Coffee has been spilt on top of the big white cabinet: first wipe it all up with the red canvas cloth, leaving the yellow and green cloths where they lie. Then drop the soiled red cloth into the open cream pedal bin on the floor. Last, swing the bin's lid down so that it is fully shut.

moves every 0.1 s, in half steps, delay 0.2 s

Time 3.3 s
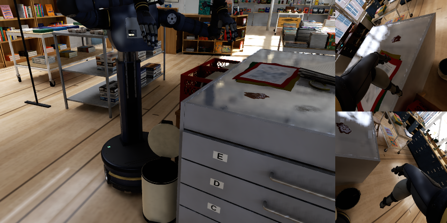C524 R478541539500600500539500408096t515488623i521606624m504606625r487607622l472604602e391505538 L575545605500600500461500592096t515512623i521394624m504394625r487393622l472396602e573547689

hold
R488494503 L510504499500496500500
R469486506 L527512499500488500500
R445478512 L547520498500478500500
R426470516 L562526498500470500500
R418466518 L570530498500468500500
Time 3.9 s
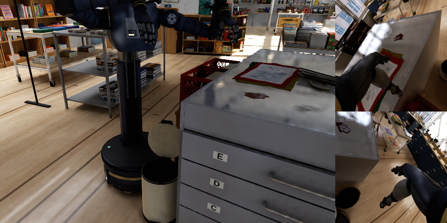C524 R473539540500600500539500408096t515488623i521606624m504606625r487607622l472604602e388504539 L579547605500600500455500589096t515512623i521394624m504394625r487393622l472396602e573548689

R416466518 L572532498499468498500
R418466518 L574532497499466498500
R418466518 L574532497500466500500
R416466518 L574530497499466498500
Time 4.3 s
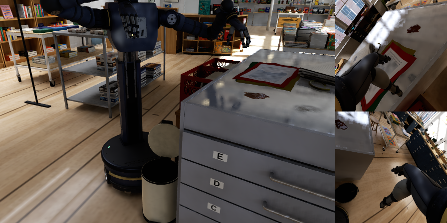C524 R455532544500600500539500408096t515488623i521606624m504606625r487607622l472604602e372503542 L595554604500600500435500576096t515512623i521394624m504394625r487393622l472396602e572549690

R416466518 L574530497499466498500
R416466518 L571530496500468500500e512462497
R418466518 L573530495499468498500e514450492
R429470515 L573530495499466498500e514456484
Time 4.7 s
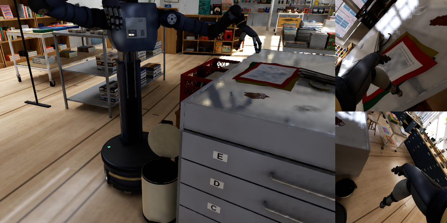C524 R437525548500600500539500408096t515488623i521606624m504606625r487607622l472604602e355503549 L611561603499600500417499556096t515512623i521394624m504394625r487393622l472396602e574546689

R449480511 L574530499499466498500e511488472
R472488505 L574532499499466498500e507528457
R490496501 L571538494500466500500e506544443
L568546492500470500500e503542441
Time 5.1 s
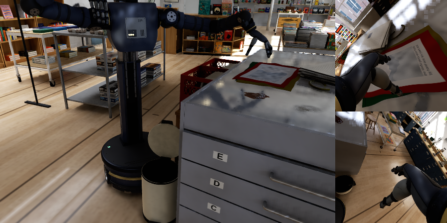C524 R423519551500600500539500408096t515488623i521606624m504606625r487607622l472604602e342505558 L628568603500600500406500534096t515512623i521394624m504394625r487393622l472396602e576538686

L565554495499474498500e499540449
R500500500 L551554497499480498500
L534546497499486498500
L518528497
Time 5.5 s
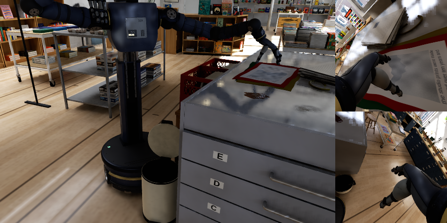C524 R422519551500600500539500408096t515488623i521606624m504606625r487607622l472604602e341506559 L642578602499600500401499512096t515512623i521394624m504394625r487393622l472396602e577548674

L506512498500498500500
hold
hold
hold
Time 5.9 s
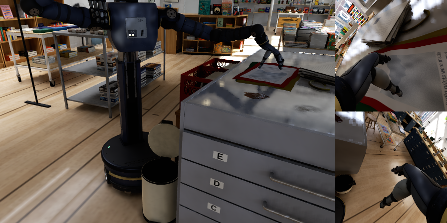C524 R422519551500600500539500408096t515488623i521606624m504606625r487607622l472604602e341505559 L646584602499600500400500508096t515512623i521394624m504394625r487393622l472396602e576551670

L500502500
L500506500
L500510500
L500512500
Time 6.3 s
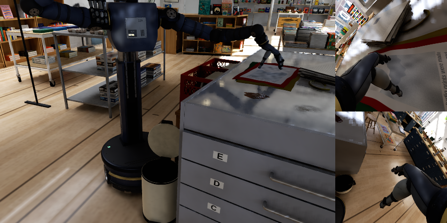C524 R422519551500600500539500408096t515488623i521606624m504606625r487607622l472604602e341505559 L646584602500600500400500508096t515512623i521394624m504394625r487393622l472396602e576551670

L500512500
L500510500
L500510500
L500512500
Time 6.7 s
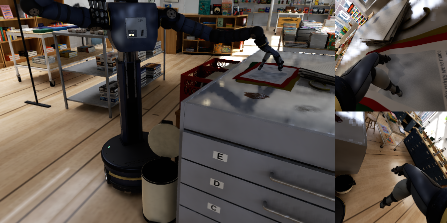C524 R422519551500600500539500408096t515488623i521606624m504606625r487607622l472604602e341505559 L646587602500600500400500508096t515512623i521394624m504394625r487393622l472396602e576552670

L498512501
L498510501
L500510500
L500510500
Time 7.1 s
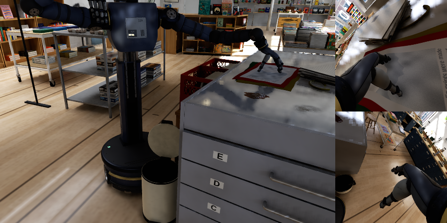C524 R422519551500600500539500408096t515488623i521606624m504606625r487607622l472604602e341505559 L646589602500600500400500508096t515512623i521394624m504394625r487393622l472396602e576553670

L500510500
L500512500
L500516500
L502502499500500500500
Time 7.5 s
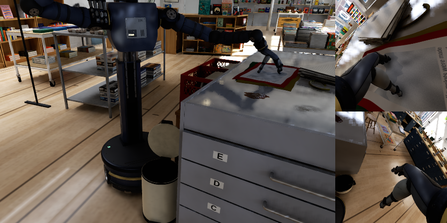C524 R422519551500600500539500408096t515488623i521606624m504606625r487607622l472604602e341505559 L646591602500600500400500508096t515512623i521394624m504394625r487393622l472396602e575553670

L502500499501500502500
hold
hold
hold
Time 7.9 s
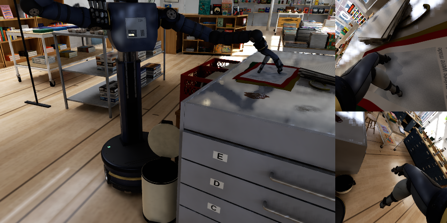C524 R422519551500600500539500408096t515488623i521606624m504606625r487607622l472604602e341506559 L646591602501600500400501508096t515512623i521394624m504394625r487393622l472396602e575553670

hold
L500502500
L500504500
hold
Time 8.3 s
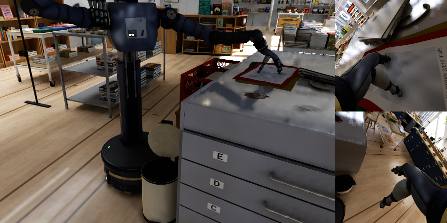C524 R422519551500600500539500408096t515488623i521606624m504606625r487607622l472604602e341506559 L646591602501600500400501508096t515512623i521394624m504394625r487393622l472396602e575553670

L500506500
hold
L500506500
L500508500m500500501
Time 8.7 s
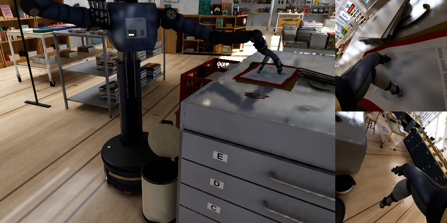C524 R422519551500600500539500408096t515488623i521606624m504606625r487607622l472604602e341505559 L646591602501600500400501508096t515512623i521394624m504393625r487393622l472396602e575554670

hold
hold
hold
Lt500492501i500508501m500509500r500509500l500506503
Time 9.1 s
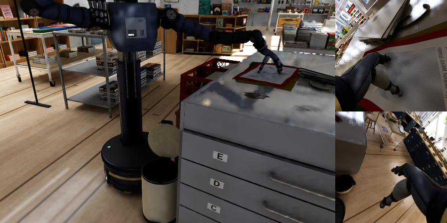C524 R422519551500600500539500408096t515488623i521606624m504606625r487607622l472604602e341505559 L646591602501600499400501508096t515512623i521394624m504393625r487393622l472396602e575554670

Lt500489501i500512501m500512500r500512500l500509505
Lt500486501i500513500m500512500r500512500
Lt500485501i500512500m500513500r500512500l501506503
Lt500485501i500512500m500513501r500512500l501509503
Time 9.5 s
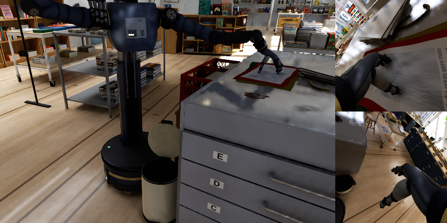C524 R422519551500600500539500408096t515488623i521606624m504606625r487607622l472604602e341506559 L646591602501600499400501508090t515506624i521405625m504399625r488403622l472402606e575554670

L500510500t500485500i500513500m500513500r500512500l501510502
Lt500486500i500512500m500512500r500512500l500513501
L500510500t500488500i500507500m500499500r500510500
Lt501501500r500505500
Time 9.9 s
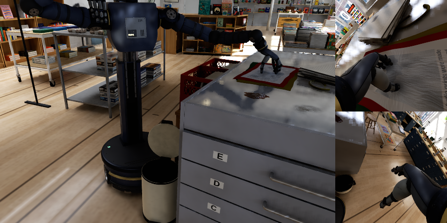C524 R422519551500600500539500408096t515488623i521606624m504606625r487607622l472604602e341505559 L646590602501600499400501508065t514494624i521419625m504409625r488418622l473416611e575554670

Li500505500r500503500
Lr500502500l500503500
Li500505500
Li500506500
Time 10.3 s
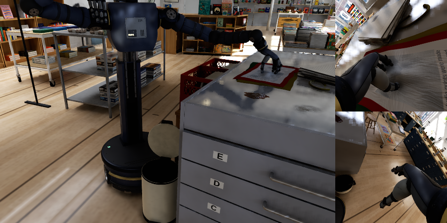C524 R422519551500600500539500408096t515488623i521606624m504606625r487607622l472604602e341506559 L646590602501600499400501508064t514493624i521422626m504408625r488426622l473422609e575554670

L498508501t501497500i500501499m500501500r500494500l500495500
Lt501480499i500509498m501506500
Lt503463493i499518496m501511499
L500508500t504452486i499524494m500516498r500499500l500500499
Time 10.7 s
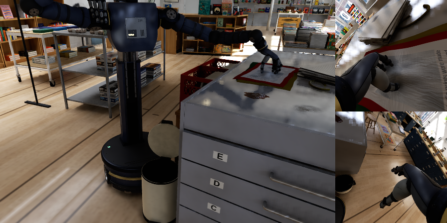C524 R422519551500600500539500408096t515488623i521606624m504606625r487607622l472604602e341506559 L646590602501600499400501508063t515493624i521422625m504408625r488424622l473421610e575553670

Lt504462485i499521494m500517498r500506500l500506500
Lt503479490i500517495m500516498r500511500l500511500
L498506501t498528509i501485504m500506502r500504500l500504500
L500500500500500500500t498529510m500503503
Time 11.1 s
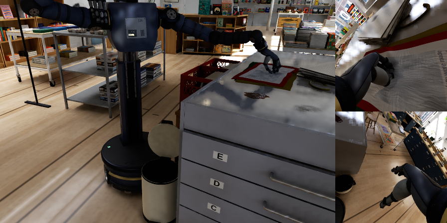C524 R422519551500600500539500408096t515488623i521606624m504606625r487607622l472604602e341506559 L646591602501600500400501508002t517450615i520443621m504424623r488425622l472423609e575554670

Li500483503l500497500
Li500489502m500500502
L500504500t500505501i500497501
Lt500505500
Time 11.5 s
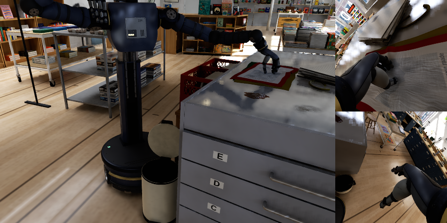C524 R422519551500600500539500408096t515488623i521606624m504606625r487607622l472604602e341505559 L646590602501600499400501508032t515475624i521428625m504429625r488427622l472425609e575554670

Lm500498501
Lt499504500
hold
Li500501500
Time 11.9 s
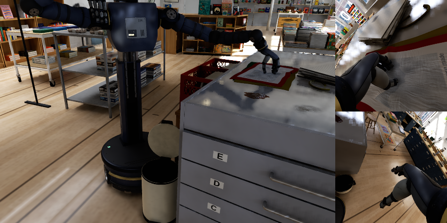C524 R422519551500600500539500408096t515488623i521606624m504606625r487607622l472604602e341505559 L646590602501600499400501508037t515479624i521426626m504429626r488427622l472425609e575553670

Lt500496501i500506500m500506500r500505500l500505500
Lt500496500
Lt500495500i500507499m500506499r500505500l500505500
Lt500494499i500507499m500507499r500505500l500505500
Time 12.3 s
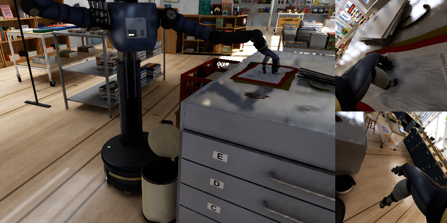C524 R422519551500600500539500408096t515488623i521606624m504606625r487607622l472604602e341505559 L646590602501600499400501508034t515479625i521429626m504431626r488429622l472428609e575553670

Li500506500r500505500l500505500
Lt500495500i500505500m500505500r500505500l500505500
Lt500496500i500506500m500505500r500506500l500506500
Lt500496500i500507499m500505500r500505500l500506500
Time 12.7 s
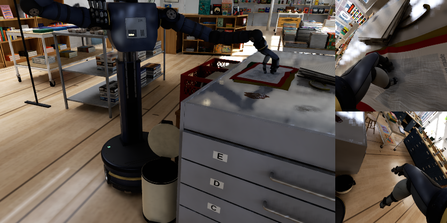C524 R422519551500600500539500408096t515488623i521606624m504606625r487607622l472604602e341505559 L646590602501600499400501508023t515474624i521435626m504438625r488436622l472434609e575553670

Lt500494500i500507499m500505500r500506500l500506500
Li500507499m500505500r500506500l501506500
Lt500494500i500506500m500505500r500506500l501506500
Lt500493500i500506500m500505500r500506500l500506500
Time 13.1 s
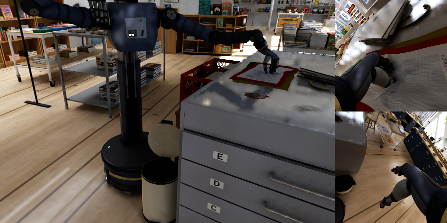C524 R422519551500600500539500408096t515488623i521606624m504606625r487607622l472604602e341505559 L646590602501600499400501508014t515471625i521440626m504444625r487443622l472441609e575553670

Lt500492500i500506500m500506500r500506500l500506500
Lt501491499i500508499m500505500r500506500l500505500
Lt501491499i500509498
Lt501491499
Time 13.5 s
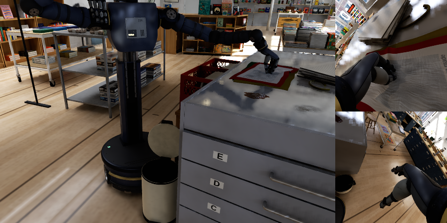C524 R422519551500600500539500408096t515488623i521606624m504606625r487607622l472604602e341505559 L646590602501600499400501508003t514465625i521445627m504451626r487450622l472449610e575553670

Lt501492499
Lt501492499
Lt502483493i498509496m500505497
Lt505467484i497518492m501509495
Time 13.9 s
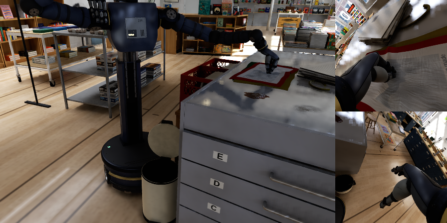C524 R422519551500600500539500408096t515488623i521606624m504606625r487607622l472604602e341505559 L646590602501600500400501508000t514460626i522451625m504452626r487453622l472451610e575553670

Lt508456472i496525486m502513493
Lm502512493
Lt508461474
Lt508463475
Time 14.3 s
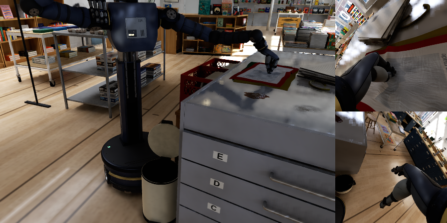C524 R422519551500600500539500408096t515488623i521606624m504606625r487607622l472604602e341506559 L646591602501600500400501508000t513453623i522452625m504454625r487453622l472451610e575553670

L500498500i496523487
L500486500t508463476
L502466499
L502448499
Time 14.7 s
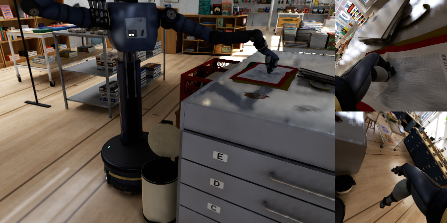C524 R422519551500600500539500408096t515488623i521606624m504606625r487607622l472604602e341505559 L646590602500600500400500508000t513452623i522453625m503453625r487453622l472451610e575553670

L498442501
L498448501
L500464500t502505502i499497501m501496501r500496500l500496500
L500484500t501505501i500496501m500496501
